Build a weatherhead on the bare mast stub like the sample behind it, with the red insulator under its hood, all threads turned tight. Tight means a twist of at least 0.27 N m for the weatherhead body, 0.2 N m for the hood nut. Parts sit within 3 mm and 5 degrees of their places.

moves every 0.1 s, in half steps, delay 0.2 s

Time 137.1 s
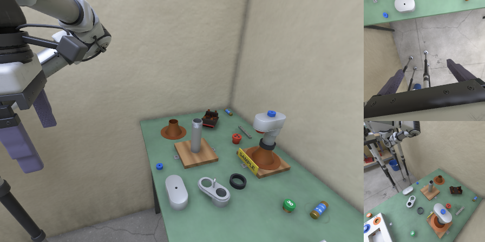C531 R445546306500600500541500409110e434513392

hold
B504498500
B514494500
B528488500
B542483500
B551479500
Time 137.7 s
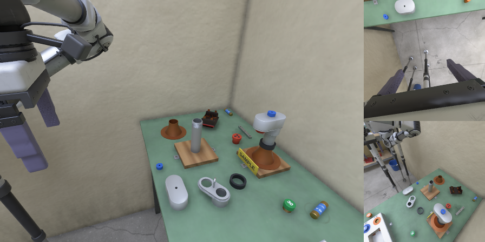C531 R448545306501600500541499409110e436513392

B554477500
B553477500
B548480500
B539484500
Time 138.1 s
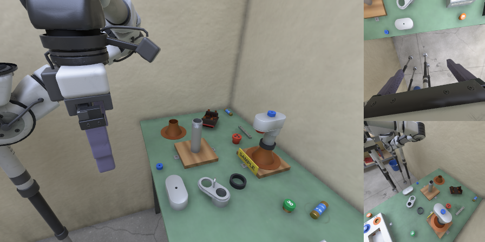C531 R472546306500600500541500409110e458513393

B526489500
B512495500
hold
hold
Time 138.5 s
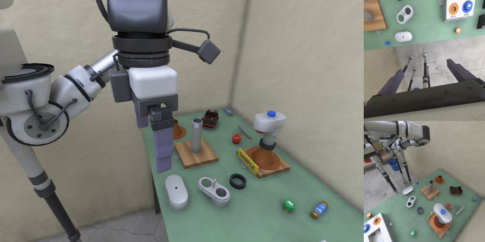C531 R489546307500600500541500409110e477513394

hold
hold
hold
hold
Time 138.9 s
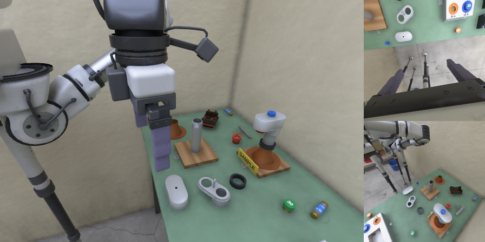C531 R488546307500600500541500409110e477513394

R506506531502506501495
R515512565504510500489
R522522590506516501500e455534559
R524532597508520501482e431514564
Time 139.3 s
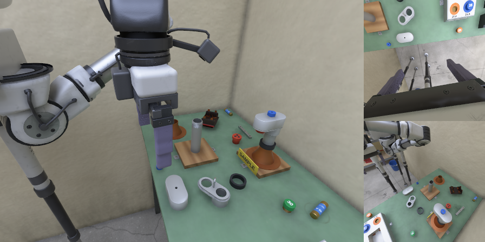C531 R489547311500600501539501408110e477514395

R522538601510524502500e420504559
R522538601512530503493e420496550
R521540603514536504500e424496541
R519540604515542506494e429496533
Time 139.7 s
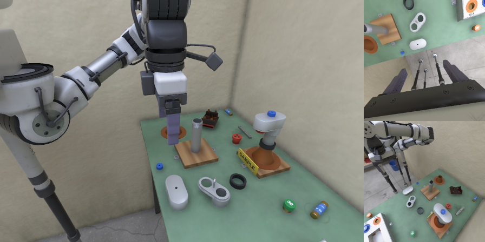C531 R494554332500600507523506403086e464519408

R514542604518548508500e434496526
R514542604521552511493e445500522
R511542605522556514500e448494515
R509542606523560517497e452502514
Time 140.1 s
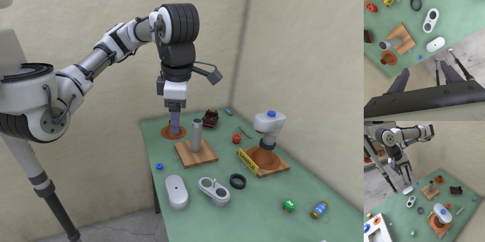C531 R498563354499598518491518402073e448518416

R505542605524562521500e454496511
R501544605524562525500e454488506
R499542604523562527500e457496508
R497542603523558527500e460508511
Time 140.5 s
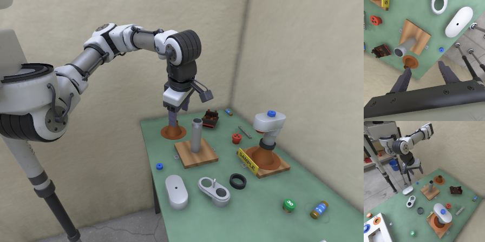C531 R500572377497594535448528420069e438519419

R494544604520554528500e461512509
R491546603520550528500e459510509
R488546599519544528500e460508507
R486546598515538526500e463506504
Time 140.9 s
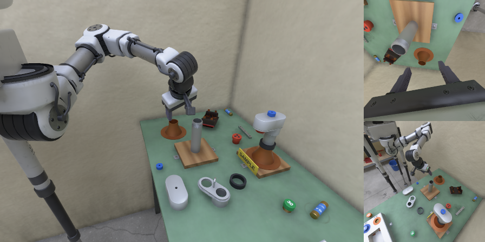C531 R499582399496586551415524453069e428519421

R486546598514532523500e461520509
R484546598511526520500e461526509
R482550597510522517500
R482550592509518515500
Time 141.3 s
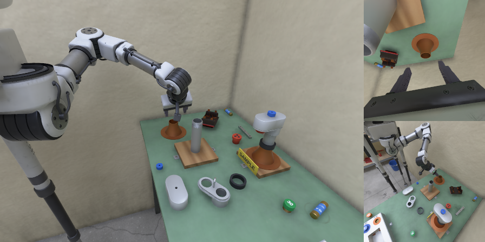C531 R495592421495579561403510480069e420522423

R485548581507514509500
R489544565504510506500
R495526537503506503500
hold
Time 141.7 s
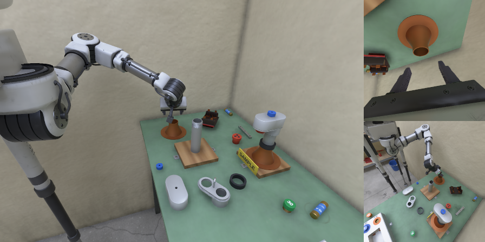C531 R492602439495575566400501492069e413527424

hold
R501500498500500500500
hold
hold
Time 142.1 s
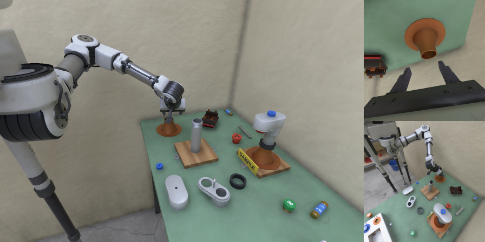C531 R491604442496574567400500493069e412528424

R492478509498514499500
R483460519496530500500
R476464525496544500500e398494480
R476484526498552499500e386514477
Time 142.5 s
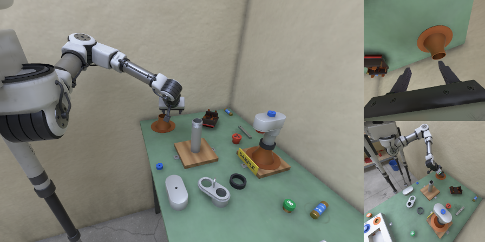C531 R490601444500575566400500500069e409527424

R477516529501552498500e396524475
R480540526504548500500
R487558514503530499500
R494562504503512499500
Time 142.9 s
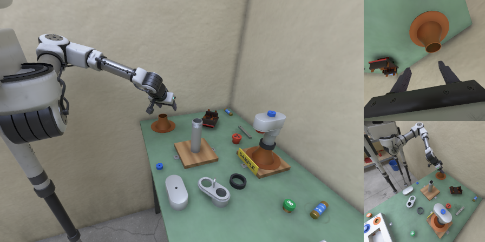C531 R485601449524575561407500536069e387527419

R500558500
R500546500
R500526500
hold
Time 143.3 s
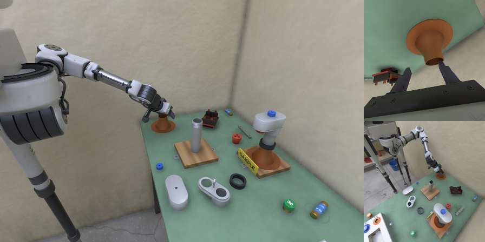C531 R484613450530574560411500545069e382536418

R501504498498500499500
hold
R498502499
R498498499
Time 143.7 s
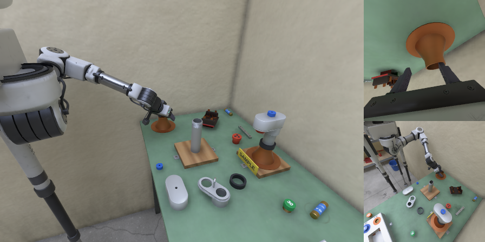C531 R484615450530574560411500545069e382538419

R497478501
R496454505
R486434512
R477432518
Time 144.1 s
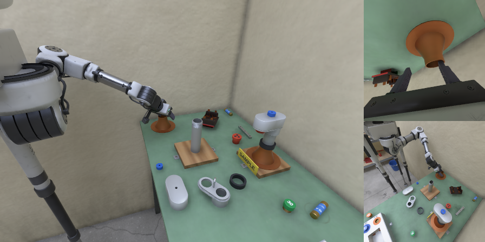C531 R484613450530574560411500545069e382537419

R476468520
R482510516
R489544510
R496556505
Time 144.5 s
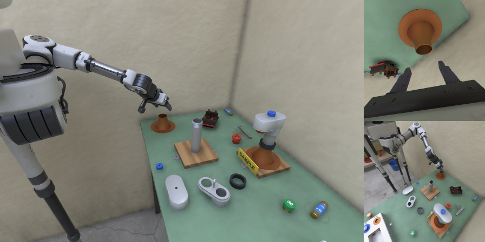C531 R480602454530574560411500545069e377528414

R500554500
R501542498
R500524500500498500500
hold
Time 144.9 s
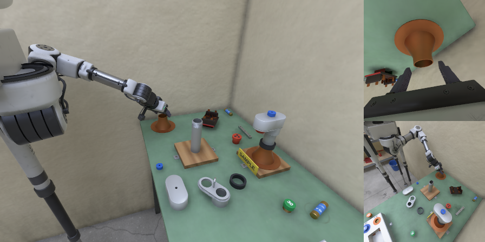C531 R479613455530574560411500545069e376536416

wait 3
R500500500500500500460
R500500500500500500460
R500500500500500500460
R500500500500500500460
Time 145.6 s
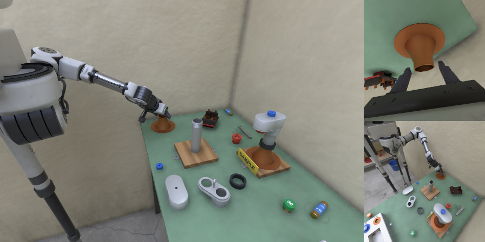C531 R479615455529574560410500544069e377538416

R500500500500500500460
R500500500500500500490
R501496498500500500490
R506472492500500500490
R514444482
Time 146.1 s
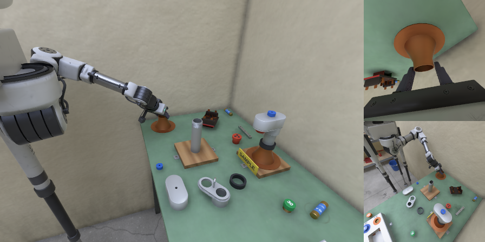C531 R479615455530574560410500544051e377538416

R522424468
R532412457
R537410450
R541414446e527466503
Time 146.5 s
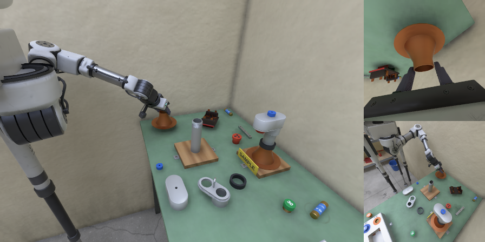C531 R481607452529575560410500544051e378531416

R542420442e528488510
R545422441e536484511
R546426439500502500500e546496515
R547430435e554494517
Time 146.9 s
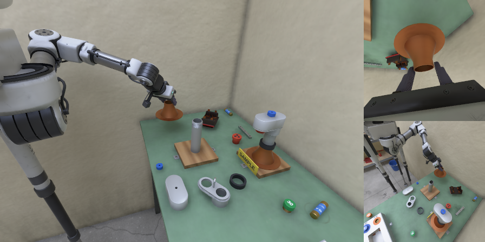C531 R490587440529575560410500544051e384523416

R551436433e567498520
R552440429e581498520
R557448424
R557456422
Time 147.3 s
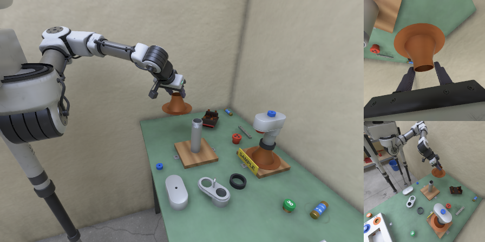C531 R500572426530575560411500545051e396522420

R559474419
R557498422
R544530443e576494496
R526554465e550508500
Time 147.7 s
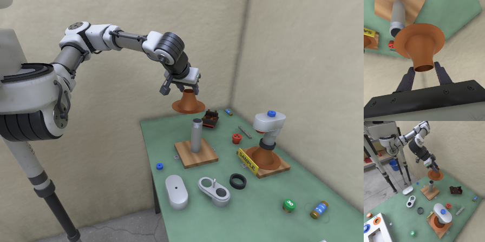C531 R512563409530575560411500545051e417517421

R509562484e528520506
R502554494e515522506
R500532500
R500512500
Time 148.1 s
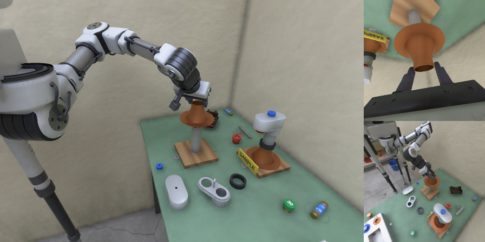C531 R518572400530575560410500545051e429518421

hold
hold
R502514496
R504530491
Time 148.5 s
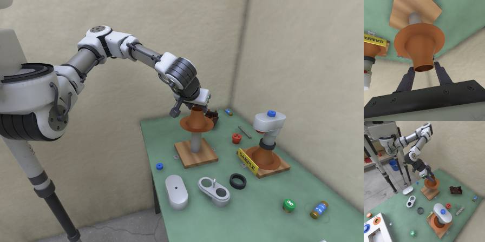C531 R518577400530575559411500545051e430520421

R501538492
R500536496
R501536498
R501540498
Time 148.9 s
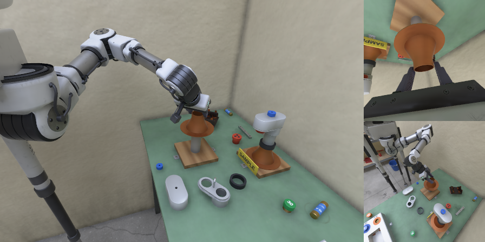C531 R519581399530575560411500545051e433523422

R500554500
R500566500
R500570500e515530504
R499570497
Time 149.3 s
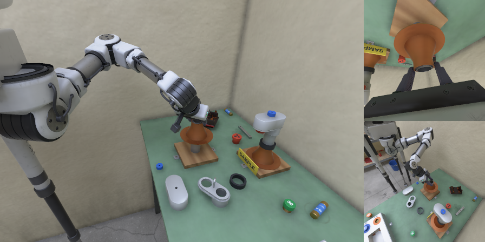C531 R519590399530575560411500545051e435528423

R498558499
R500546500
R500532500
R501520498
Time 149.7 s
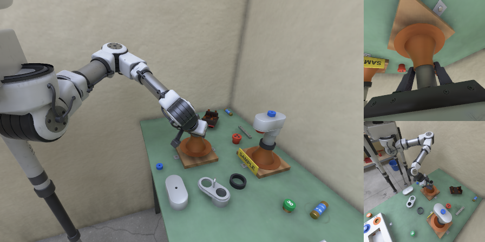C531 R519606399530575559411500545051e438535424

R500508500
R500506500500500500500
hold
hold
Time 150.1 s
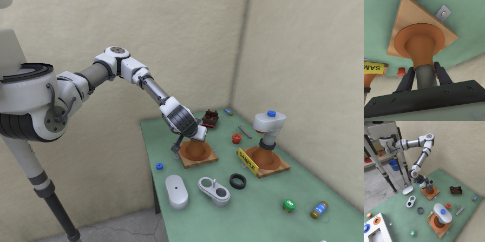C531 R519610399530574560411500545051e440538424

R500502500500500500529
R500498500
hold
hold
hold
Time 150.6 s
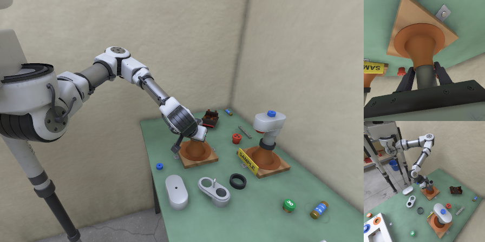C531 R519610399530574560411500545054e440538424

hold
hold
hold
R491482481
R482466462
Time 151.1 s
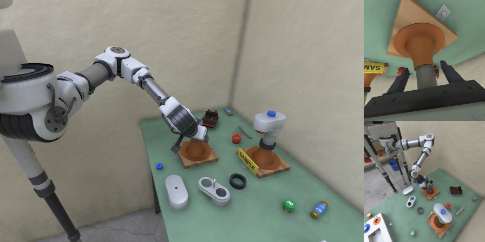C531 R519610399530574560411500545080e440538424

R477454451498500499500
R484452445496498498500
R506462435490492498500e542492488
R528478425481488498500e564492477
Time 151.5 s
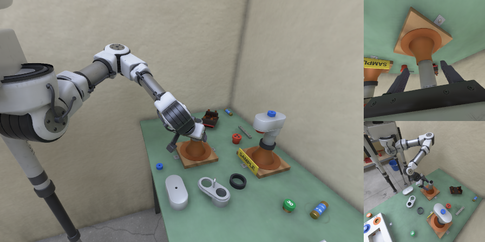C531 R516604392530574560411501545080e440535423

R544498419470478498500e574512475
R553512416460468498500e574540475
R559522423452462499500e564558477
R563526435449456502500
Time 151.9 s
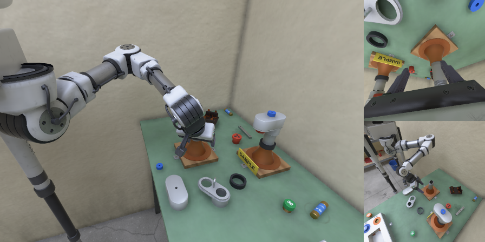C531 R522599374525583549406509532080e452534419

R570532449450452505500
R576536461451452507500
R584540473459458509500
R585542484468466508500
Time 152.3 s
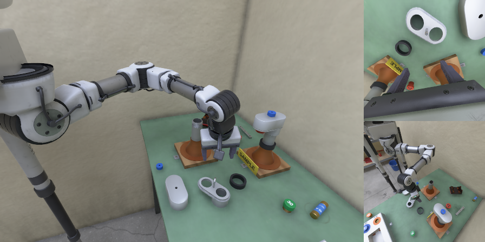C531 R536605361510597522401511495080e465548414

R573544492478476506500
R554544495487484505500e532522472
R529528497495492502500e518510484
R511508500
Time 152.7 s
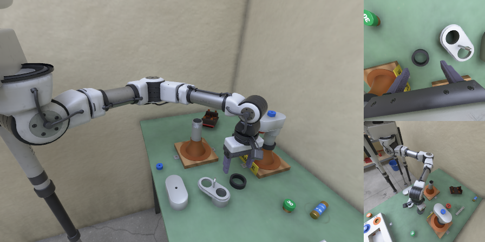C531 R551613358501600503404502472080e474559407

hold
hold
hold
hold
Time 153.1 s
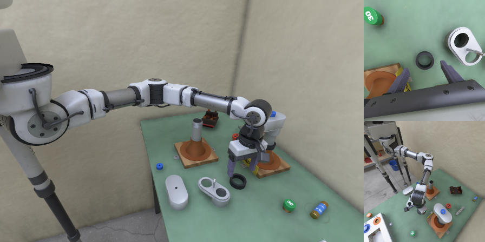C531 R555616358500600500405500468080e477561405

R497528501
R497554501
R498562499
R501552498
R500530500
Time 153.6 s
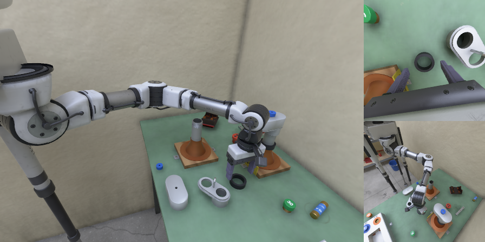C531 R554622358500600500405500468080e476564405

hold
hold
hold
R500500500500500500460
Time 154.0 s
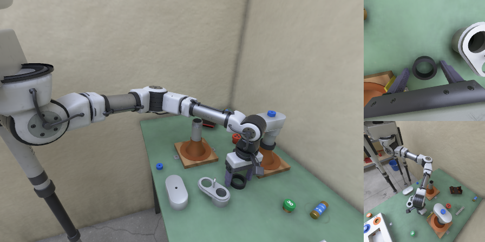C531 R554629358500600500405500468080e476568404

R500500500500500500460
R500500500500500500460
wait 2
R500500500500500500460
R500500500500500500490
R500500500500500500490
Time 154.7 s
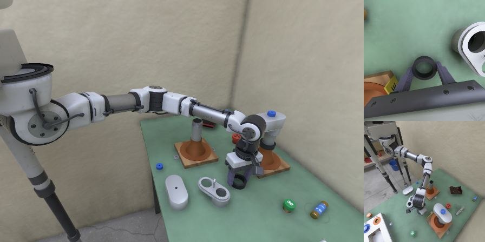C531 R554629358500600500405500468057e476568404

R497486503500500500490
R492460509500498500500e493474512
R483434519500494500500e485464520
R475416528499490502500e476458526
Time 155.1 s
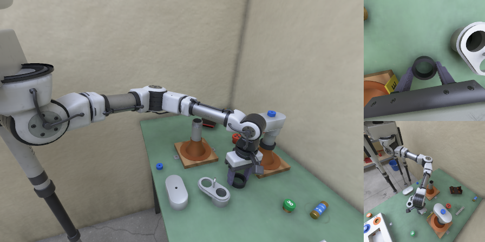C531 R554627358500600500405500468057e476567405

R467410536499486502500e464458533
R461410540500482500500e460460533
R458414543500476500500e456462531
R456418546499472502500e454462530
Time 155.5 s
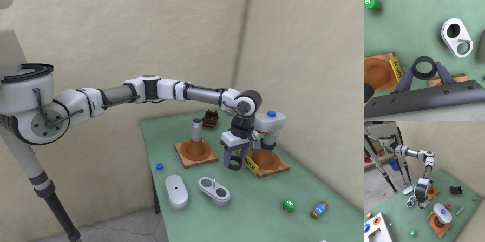C531 R549611364500600500408500462057e471559410

R454424552499470502500e447446532
R450428555500470500500e436434531
R447432558500472500500e434444528
R441440562499476502500e426448525
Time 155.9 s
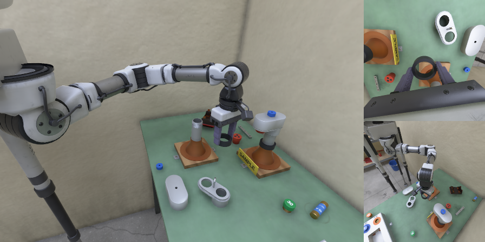C531 R538592375500600500419500442057e460550417

R439450565499480502500e419444522
R436462568500484500500e415460520
R443484561500488500500e428490517
R459512545e449512513
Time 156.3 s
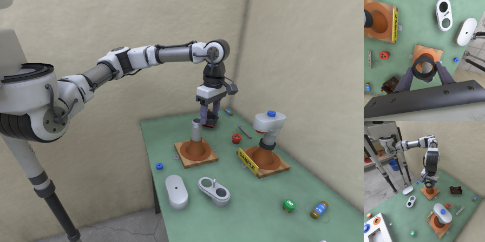C531 R527581387500600500429500430057e444537422

R476526525499498502500e473518508
R492516509e488506503
Re500500500
hold
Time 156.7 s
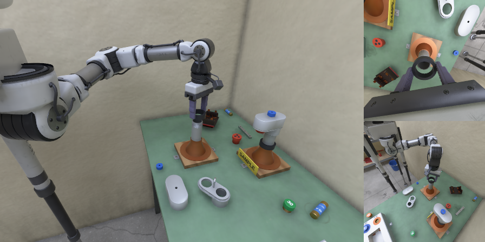C531 R518582397500600499433499426057e432538425

hold
R501516503503500499500
R503532503
R501542503502500501500
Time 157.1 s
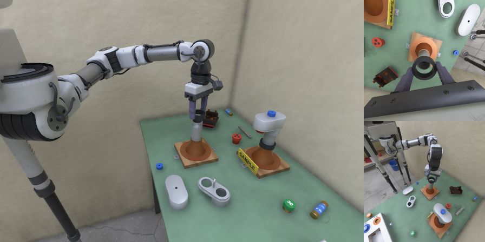C531 R518582397500600499433500426057e432538425

R502548501
R500560500e497524503
R500572500
R502570501
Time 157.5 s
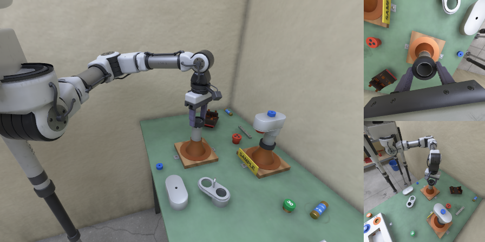C531 R518592398500600501433501426057e432542426

R502562501
R502544501
R502528501
hold
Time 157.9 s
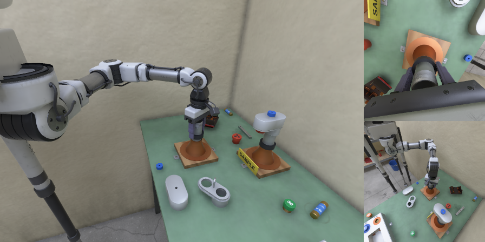C531 R518606398500600501433500426057e432549426

hold
R500502500500498500519
R500500500
R500498500
hold
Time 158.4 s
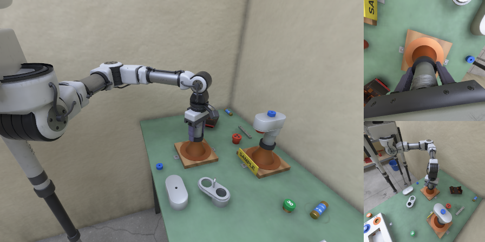C531 R518608397500600500433500426057e432551426

hold
hold
hold
hold
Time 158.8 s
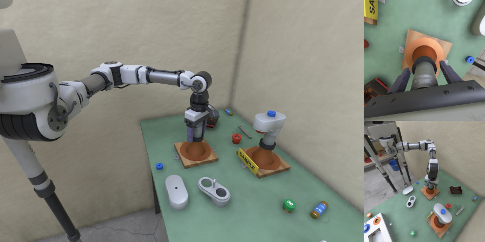C531 R518607397500600500433500425076e432551426

R502474501e503476499
R507448494e510466498
R525450472e534474493
R545472445500502500503e560484487
R561490428e581488478
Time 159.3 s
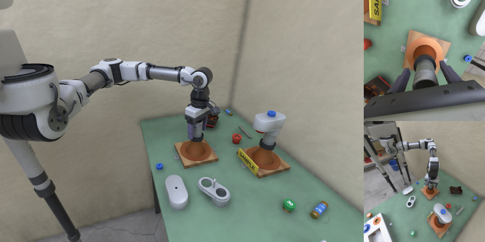C531 R519602397500600501433500425076e433547426

R566496417
R557502407500498500500
R547504401
R530508395e569498466
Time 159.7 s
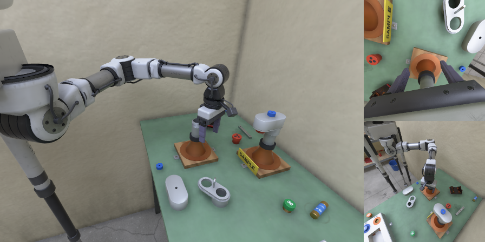C531 R529598385500600501433500426079e448544422

R516512392e563500466
R501516392e555506467
R490522396500498500500e548506469
R489530410
